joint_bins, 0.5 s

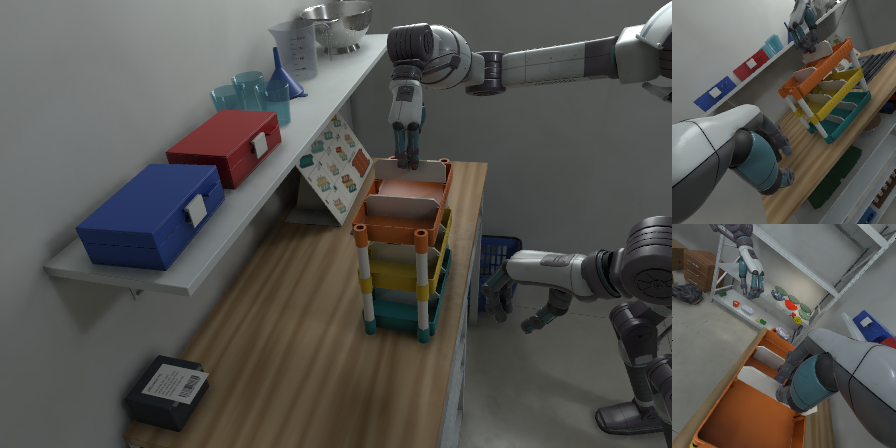R joints 98 38 -53 101 88 -78 -13, 733 -57 351, 3 4 -100, 36 93 5, 0, tips 21 47 153, 33 66 154, 10 67 154. L joints 123 89 -99 121 96 -37 -13, 628 370 272, 22 -12 -97, -74 63 -25, 20, tips 22 -38 153, 34 -78 154, 9 -78 154. Torso joints 452. Base. Camera 870 963 883, 4 -83 -55, -99 3 -12

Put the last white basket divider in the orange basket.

125 128 127 129 126 130 127 0 128 128 128 128 128 128 128 128 128 128 128 128 128 128 128 128 44 128 128 128 128 128 128 128 128 128 128 128 128 128
